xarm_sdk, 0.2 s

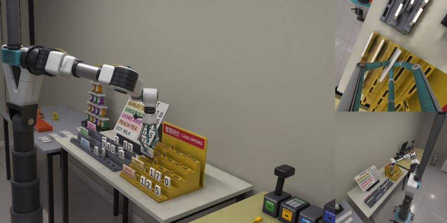R 426 -467 144, -1 0 -100, 97 -26 -1, 3, tips 0 -13 199, 4 3 199, -5 3 199. Base. Camera -898 -1525 774, 79 56 -24, 59 -80 6
arm.set_servo_cartesian([426.3, -466.9, 143.7, -179.3, 0.2, 75.0])
arm.set_gripper_position(15)
arm.move_thumb(0.0, -12.6, 199.4)
arm.move_index(4.2, 3.5, 199.1)
arm.move_middle(-4.9, 3.3, 199.3)
base.move(0.0, 0.0, 0.0)

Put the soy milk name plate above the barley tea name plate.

arm.set_servo_cartesian([426.7, -466.8, 140.2, -179.2, 0.2, 75.5])
arm.set_gripper_position(0)
arm.move_thumb(-1.0, -0.6, 195.4)
arm.move_index(-6.8, -6.5, 193.1)
arm.move_middle(6.3, -5.4, 194.3)
base.move(0.1, -0.2, 0.0)
